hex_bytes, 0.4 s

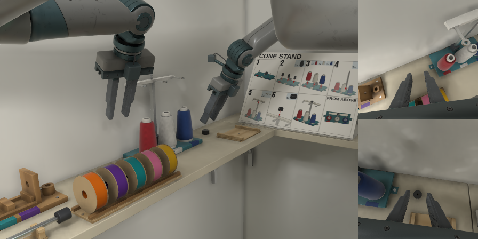R 93 303 1201, -38 87 32, 64 0 77, 44. L -163 194 865, -27 89 36, 81 0 58, 32. Base. Camera 365, -1 25 97, 100 4 0

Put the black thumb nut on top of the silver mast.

7AD800A57800800800A7D800800800800800800BF4800800800
